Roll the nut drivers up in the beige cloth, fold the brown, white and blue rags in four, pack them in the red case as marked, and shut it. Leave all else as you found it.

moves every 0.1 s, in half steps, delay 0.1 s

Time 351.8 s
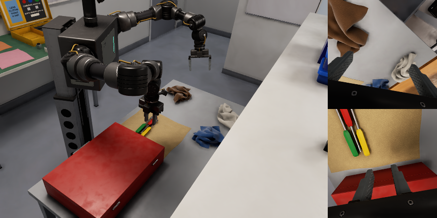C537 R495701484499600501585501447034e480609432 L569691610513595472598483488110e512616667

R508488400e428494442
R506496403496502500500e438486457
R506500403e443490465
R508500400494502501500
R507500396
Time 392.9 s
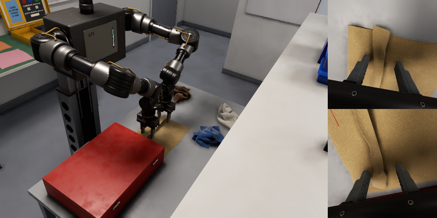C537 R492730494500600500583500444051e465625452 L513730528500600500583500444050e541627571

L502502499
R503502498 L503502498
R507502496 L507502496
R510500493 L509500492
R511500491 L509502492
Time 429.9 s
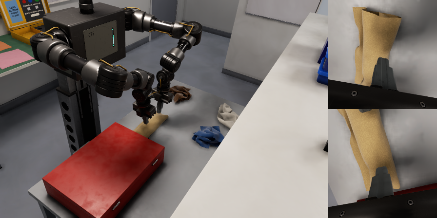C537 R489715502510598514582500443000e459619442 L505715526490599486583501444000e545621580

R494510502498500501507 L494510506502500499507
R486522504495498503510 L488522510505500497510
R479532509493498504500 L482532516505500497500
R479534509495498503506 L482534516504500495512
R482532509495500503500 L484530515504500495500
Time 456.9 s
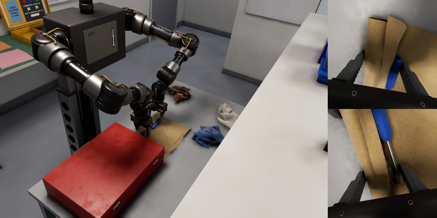C537 R485734504509599513583500444067e458638445 L500735529491599487583501444071e542637579

hold
hold
R500500500500500500494 L500500500500500500494
hold
R498500501 L498500501
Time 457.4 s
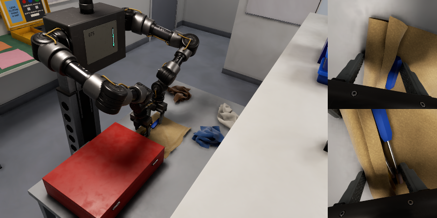C537 R485735504509599513583500444067e458638445 L500735529491599487583501444071e542637579

hold
hold
hold
hold
hold
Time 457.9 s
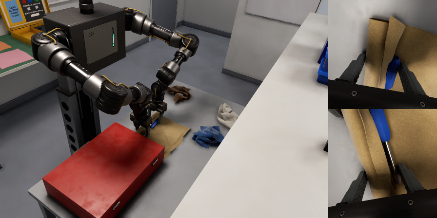C537 R485735504509599514583500444062e458638445 L500735530491599487583501444065e542637579

hold
hold
R500496500500500500504 L499496498499500498504
R500492500500500500508 L501492497499500498509
R503488501 L501488497
R502484499498500501500 L502484499
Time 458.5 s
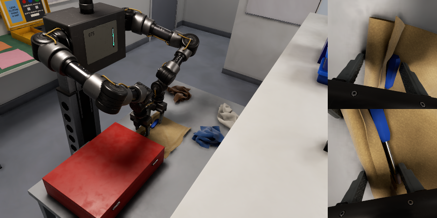C537 R485734504509599513583500444062e458638445 L500734529491599487583500444074e542637579

R502476499e509474503 L503476501502500499500
R499470498497500502500 L506470501503500498497
R499462496 L506462498503500498500
R498456494497500502500 L507458500503500498500e503458491
R500460493 L506460501503500498500
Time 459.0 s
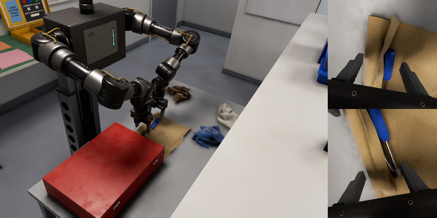C537 R485728504508599512583500444070e460632445 L501727529492599488583500444071e543631578

R499468496497500502500 L506468501
R501482497 L504482502
L503492501
hold
R500500500
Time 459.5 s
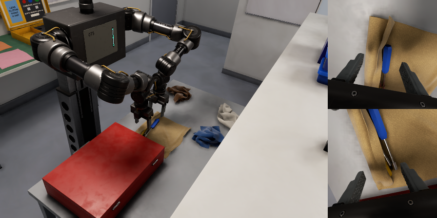C537 R485721503507599510583500444070e460626445 L502721530493599490583500444071e543625577

hold
hold
R501504497498500501494 L501504502503500498492
R498510494497500502487 L506510501505500497485
R498514489495500503500 L507514500507500496500
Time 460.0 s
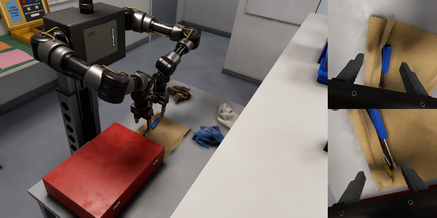C537 R485721503506599509583500444070e460626445 L502721529494599490583500444071e543625576

R498516489495500503490 L507518500507500496485
R499518491495500503500 L504520502505500497500
R497520492495500503500 L504520502505500497500
R499522496 L503522501
R499522498 L502522499
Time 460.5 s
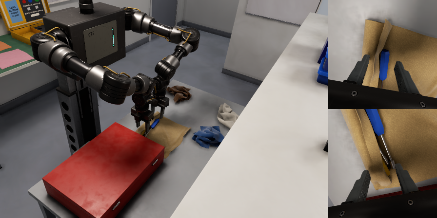C537 R485725500503600505583500444050e461628447 L504725530497600495583500444050e541627573

R500522500 L500520500
R500516500 L500516500
R502510499 L502512499
R505504497 L505508497
R510500493 L507502493
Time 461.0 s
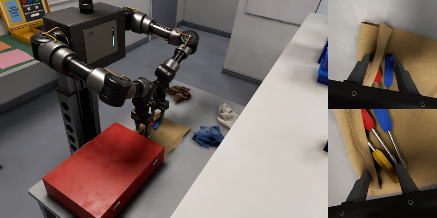C537 R485730500503600505583500444050e461632448 L504730530497600496583500444050e541631572

R512498492 L510498493
R513500491 L513498491
R517500489 L515500490
R518500488 L517500489
R518500488 L517500489
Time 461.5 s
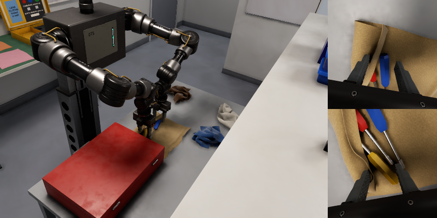C537 R488730498503600505583500444050e461632447 L507730528497600496583500444050e541631572

R518500488 L517500489
R517500489 L515500490
R515500490 L515500490
R512500492 L511500491e499494496
R510500493 L507500493e499494496
